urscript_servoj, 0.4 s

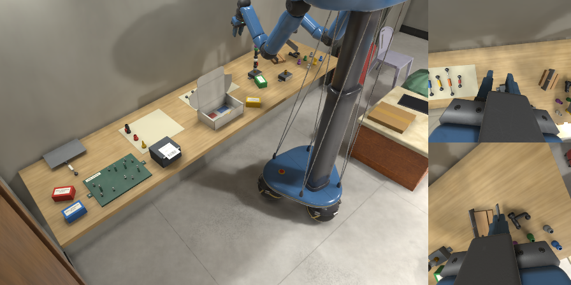R joints -5 16 93 -3 -95 14, 584 -182 1011, 25 -3 -97, -16 -99 -1, 2. L joints 0 24 107 1 -111 -3, 600 216 1146, 33 -1 -94, -6 -100 -1, 30. Torso joints 832. Base. Camera -1011 1225 2049, 64 -32 -70, -48 -88 -4
servoj([-0.0905, 0.2824, 1.6212, -0.0545, -1.6512, 0.2366]) # right
rq_move(250) # right
servoj([0.0028, 0.4169, 1.8607, 0.0095, -1.9423, -0.0556]) # left
rq_move(174) # left
set_torso([0.832])
set_base([0.000, 0.000, 0.0000])

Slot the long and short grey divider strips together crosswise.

servoj([0.1015, 0.1395, 1.9767, 0.0236, -1.8634, -0.0504]) # right
rq_move(254) # right
servoj([-0.1899, 0.5004, 1.7191, -0.0399, -1.8547, 0.0842]) # left
set_base([0.000, 0.000, 0.0001])
